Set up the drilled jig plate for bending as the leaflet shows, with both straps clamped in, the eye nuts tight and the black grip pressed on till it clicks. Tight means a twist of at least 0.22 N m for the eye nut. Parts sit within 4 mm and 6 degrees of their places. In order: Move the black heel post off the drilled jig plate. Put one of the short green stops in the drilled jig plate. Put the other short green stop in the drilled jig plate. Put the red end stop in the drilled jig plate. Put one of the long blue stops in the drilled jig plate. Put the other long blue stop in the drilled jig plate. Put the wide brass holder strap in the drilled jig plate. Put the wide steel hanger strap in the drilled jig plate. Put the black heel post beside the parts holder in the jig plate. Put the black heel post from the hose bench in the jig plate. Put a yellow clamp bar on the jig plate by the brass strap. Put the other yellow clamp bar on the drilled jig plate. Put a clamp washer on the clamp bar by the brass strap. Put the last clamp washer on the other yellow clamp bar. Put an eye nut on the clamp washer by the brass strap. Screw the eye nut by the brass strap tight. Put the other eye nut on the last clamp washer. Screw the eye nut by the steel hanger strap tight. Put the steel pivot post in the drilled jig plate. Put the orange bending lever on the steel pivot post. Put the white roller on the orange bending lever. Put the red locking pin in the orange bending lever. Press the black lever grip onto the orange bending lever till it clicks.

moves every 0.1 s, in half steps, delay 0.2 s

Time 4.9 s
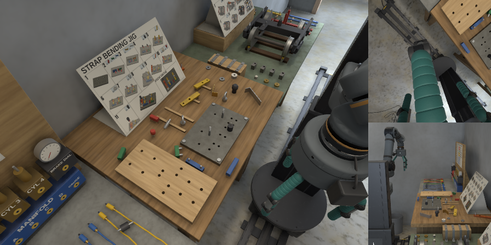C550 R552618301500600500417500555128e593530341

hold
B501500498
B502500492
B504500485
B507500477
B509500470
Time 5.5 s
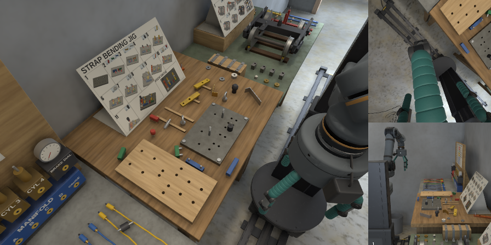C550 R548618303499600500419500558128e591530341

B512501463
B514501456
B516501450
B518503444
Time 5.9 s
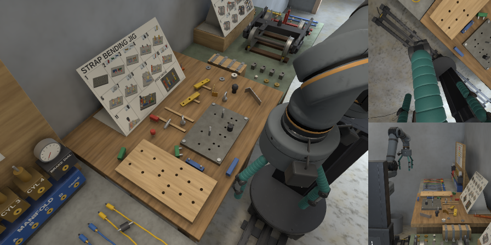C550 R535618311499600500426500567128e583530344

B520504439
B522505434
B524507430
B526508426
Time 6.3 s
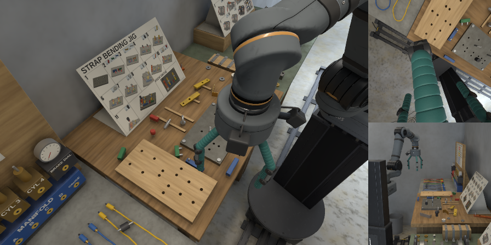C550 R516618327499600500441500581128e570530349

B526510423
B526513421
B526514420
B526516419
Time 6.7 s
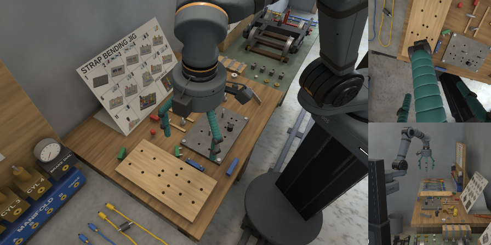C550 R501618345500600500459500591128e557530357

B525518418
B523519419
B521520421
B520521422
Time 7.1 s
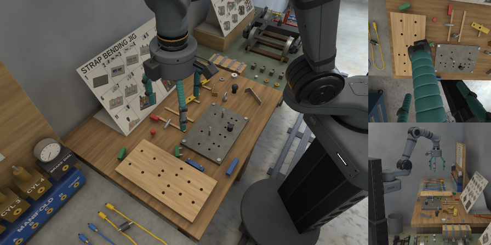C550 R490618368500600500483500599128e548530366

B518521425
B515521428
B513520432
B511519436
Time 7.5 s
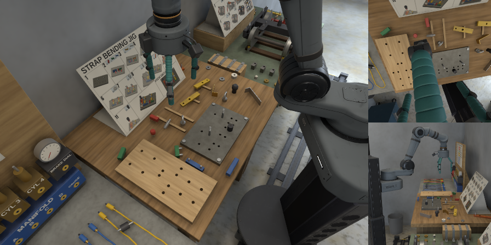C550 R489618392500600500509500600128e544530374

B508518442
B507516448
B506513454
B504511460
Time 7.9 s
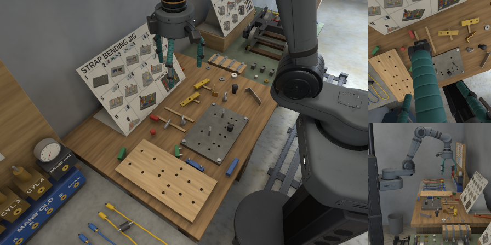C550 R493618407500600500526500597128e544530381

B503510466
B502508474
B501506481
B501503489
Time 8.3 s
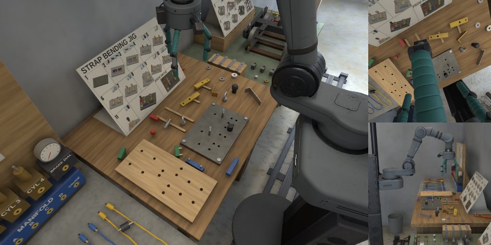C550 R498618415500600500535500594128e546530384

hold
hold
hold
hold
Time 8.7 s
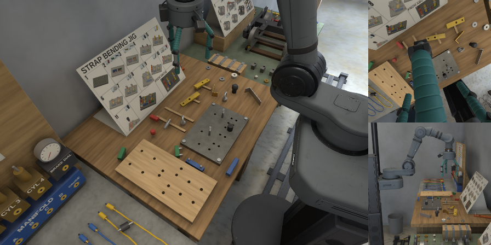C550 R499618416500600500536500593128e546530385

hold
hold
hold
R503498498500500500460
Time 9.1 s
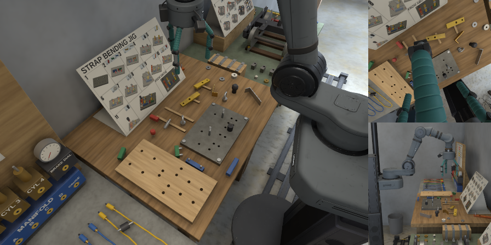C550 R498618416500600501536500593128e546530385

R515490487501494502460
R531480474501488502460
R551468458502480503460
R566460447502474503460
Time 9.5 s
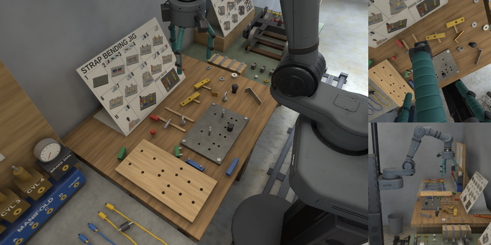C550 R503615412499600501530499595113e551528382

R574454439502472503460
R574454439504470502460
R554466455502478499460
R532482476499488498460
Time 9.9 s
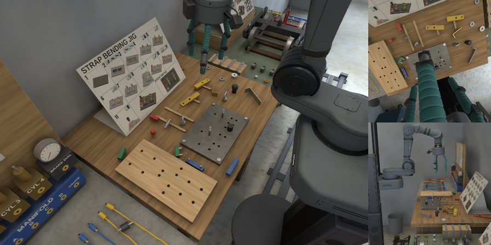C550 R519605399494600505509496600077e572525370

R519490485499492498460
R517490486499494498460
R519488482499494498460e525502505
R520488484500492500464e532502522
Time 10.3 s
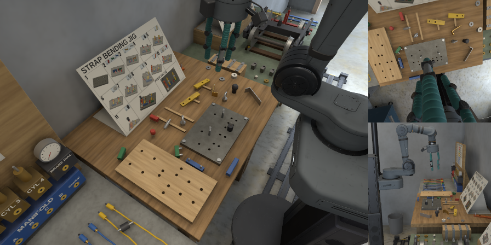C550 R523603396493600504503496600045e580526366

R518488487500492500500e541500542
R523486484500492500500e546500556
R532480476500488500500e553500556
R539476468501486502500e556500549
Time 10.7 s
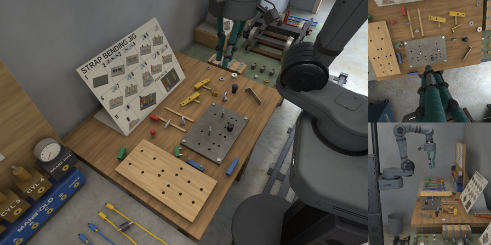C550 R528599392493600505496494600009e589526374

R537480469501486502500e545500537
R527484476500490500500e531500524
R516490484500494500500e517498515
R508494490497496499500e510498508
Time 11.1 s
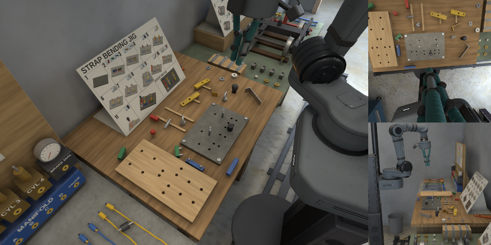C550 R535595386491599507488492599009e599526383

R505496494497496499500e505500504
Re502500503
R502500499
hold
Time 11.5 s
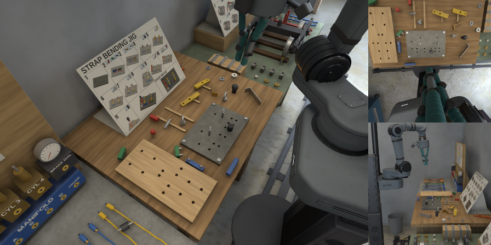C550 R536594385491599506485493599009e601526384

hold
R508502519497502495524
R516506537493504490500
R517518546492506488500e486492505
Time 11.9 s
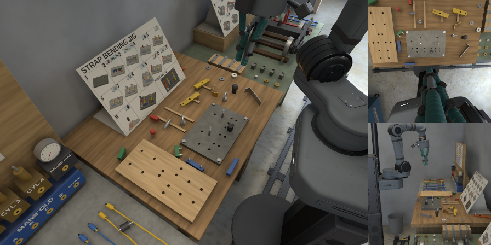C550 R538595388494600504486495599010e601526384

R515530543493504490500e487494509
R513540525497502495500e492498506
R505548507
R499552498
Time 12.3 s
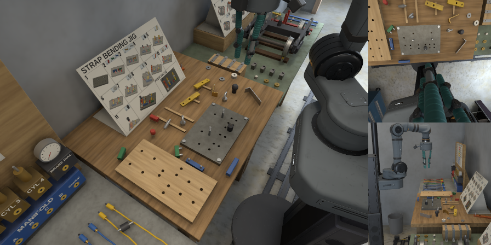C550 R541602395500600499489501599033e598525385

R499552498
R500550500
R501550502
R500550500
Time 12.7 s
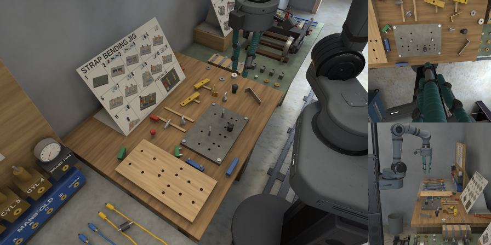C550 R540614395500600500489500599033e596525385

R500552500
R500552500
R500550500
R500550500
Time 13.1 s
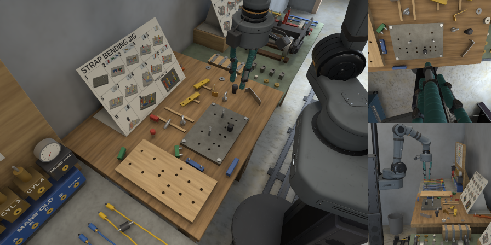C550 R540624395500600500489500599033e592525386

R500552500
R500550500
R500550500
R501552502
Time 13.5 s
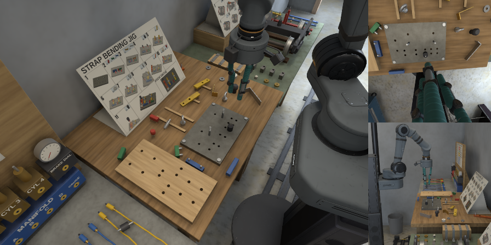C550 R540637395500600500489500599033e586526387

R501552502
R500550500
R500550500e471522508
R500550500e471530508
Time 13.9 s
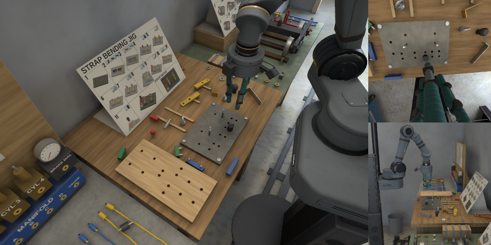C550 R540648395500600500489500599033e577528389

R503550501
R500546500
R500540500
R500528500
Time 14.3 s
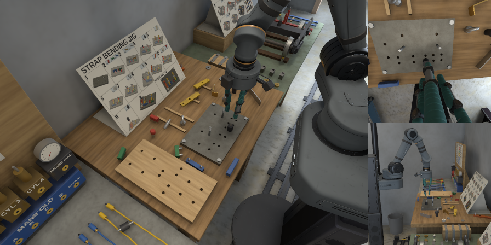C550 R541659395500600500489500599033e569534390

R500516500
R500508500
R500506500
hold
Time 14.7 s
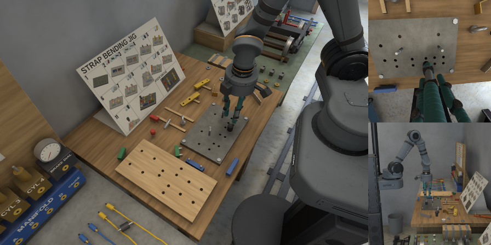C550 R540664395500600500489500599033e565536391

hold
hold
R499514496
R498530489
R497538492
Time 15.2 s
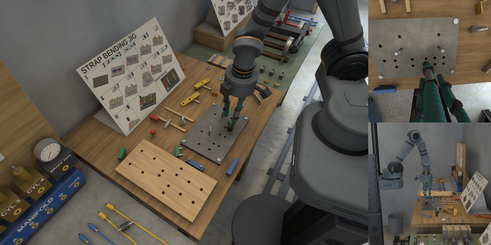C550 R541665395500600500488500599033e564537391

R498536497
R500534500
R500532500
R500530500e487524499
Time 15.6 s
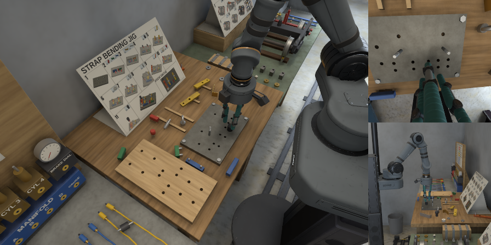C550 R540672393500600500488500599033e557543391

R500524500e494522499
R502512499e496514501
Re500500500
R500500500
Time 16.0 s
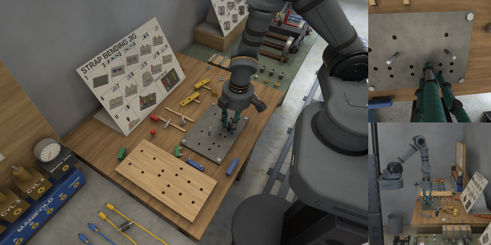C550 R540678393500600500489500599033e555547391

R500500500502500499478
hold
R500500500500500500500
hold
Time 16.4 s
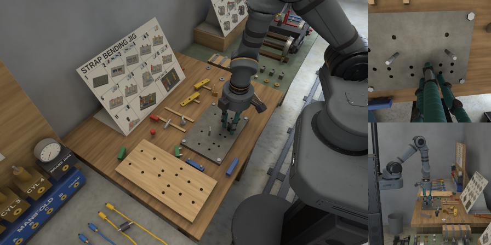C550 R540678393500600500488500599030e554547391

hold
hold
hold
hold
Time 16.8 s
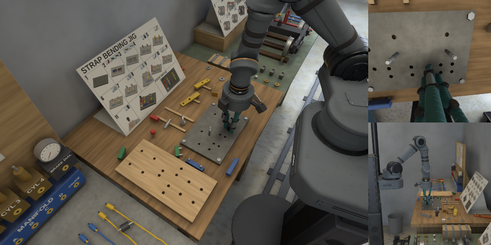C550 R540678393500600500488500599021e554547391

R500480500
R500458500
R500446500
R497446499
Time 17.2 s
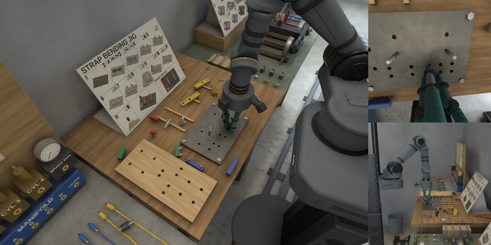C550 R540675393500600500489500599021e557544391

R487448495
R472454488
R446470474
R421486462
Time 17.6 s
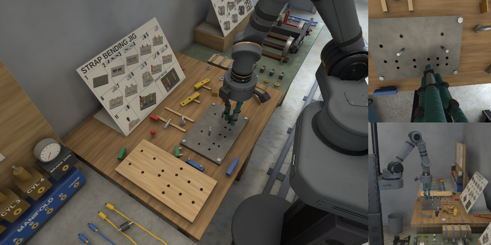C550 R537662392500600500488500599021e564536389

R400494455
R392496449e436524471
R390498447
R392498449
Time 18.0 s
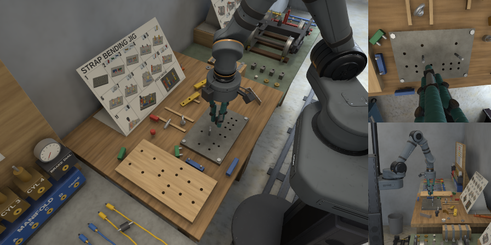C550 R520660384501600500489500599021e552539383

R390496450
R390496450
R394498449
R401498452
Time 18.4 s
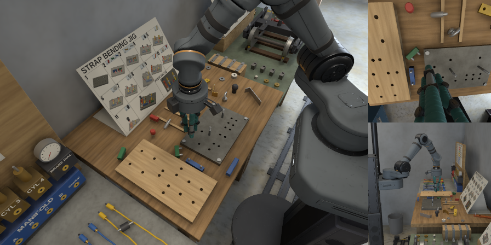C550 R492659371501600500489500599020e535546376

R414502460
R432512469
R458528481
R480540492
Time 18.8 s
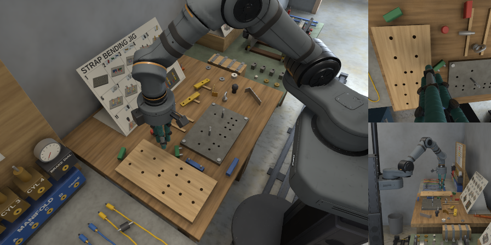C550 R473660362501600500489500599020e521554369

R492542498
R498538501
R501526502
R503516501
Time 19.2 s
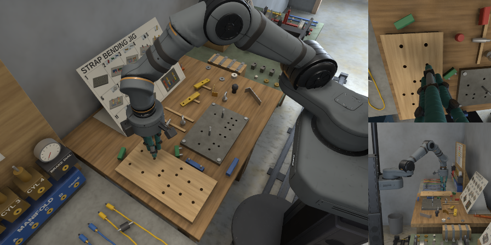C550 R470669361500600500489500599020e516560368

R502508499
R502504499
R500502500
hold
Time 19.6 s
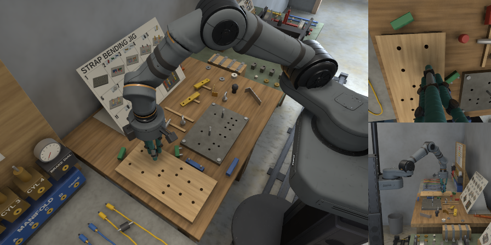C550 R471672361500600500489500599020e516561367

hold
hold
R498500501
R493500500
R493502500
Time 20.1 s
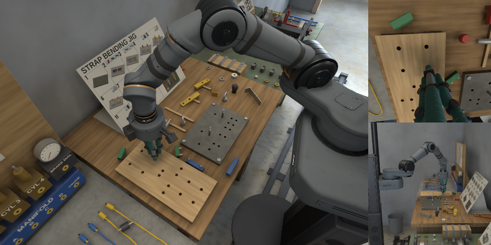C550 R470672361500600500489500599020e515561368

R497506499
R500508500
R500508500
R500508500
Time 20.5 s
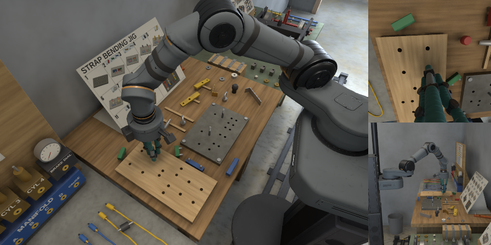C550 R470673361500600500489500599020e514562367

R500508500
R501510502
R501510502
R501510502
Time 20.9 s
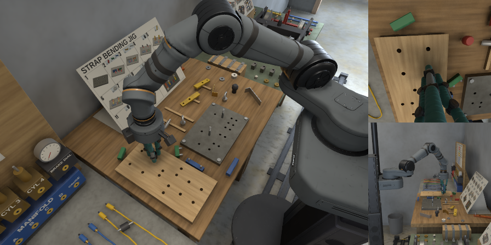C550 R469675360500600500488500599020e514563367

R501510502e501510502
Re501510502
R500500500
hold
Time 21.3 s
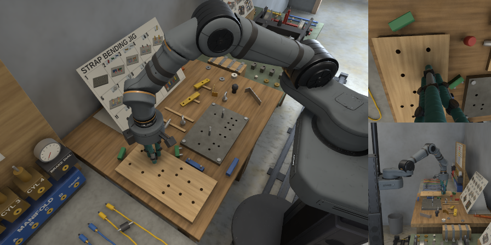C550 R469676360500600500489500599020e514565367

hold
R501500502
hold
hold
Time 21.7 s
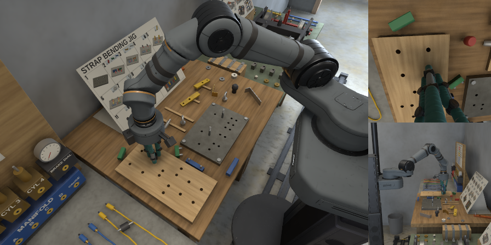C550 R469676360500600500488500599020e514565367

R501500502500500500515
R501500502500500500508
hold
hold
hold
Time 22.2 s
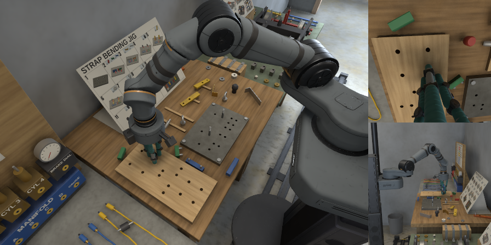C550 R470676361500600500489500599029e514565368

R499484498
R500462500
R496444501
R491438501500498500536
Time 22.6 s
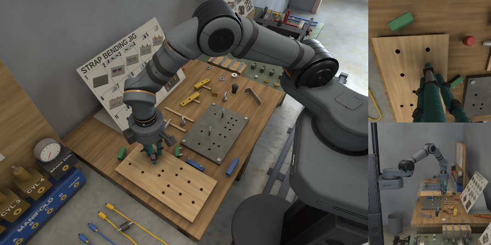C550 R470674361500600500489500599029e515562368

R463456506499492498500
R430484512501484497500
R405508517502478499500
R393520518500476500500
